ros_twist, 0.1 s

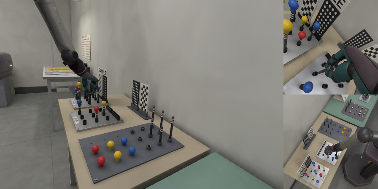R 429 319 961, 0 0 -100, 87 49 0, 1, tips 15 37 124, 24 52 126, 6 54 125, -10 41 63, -21 40 57. Base. Camera 369 -553 1208, 40 87 -27, 91 -40 8

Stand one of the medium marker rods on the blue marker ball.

twist: {linear: {x: 0.004, y: -0.002, z: -0.077}, angular: {x: 0.00, y: 0.00, z: 0.00}}
gripper: {position: 0.000}
thumb: {thumb_x: 0.000, thumb_y: 0.000, thumb_z: 0.000}
index: {index_x: 0.000, index_y: 0.000, index_z: 0.000}
middle: {middle_x: 0.000, middle_y: 0.000, middle_z: 0.000}
ring: {ring_x: 0.000, ring_y: 0.000, ring_z: 0.000}
little: {little_x: 0.000, little_y: 0.000, little_z: 0.000}
cmd_vel: {linear: {x: 0.000, y: 0.000}, angular: {z: 0.00}}
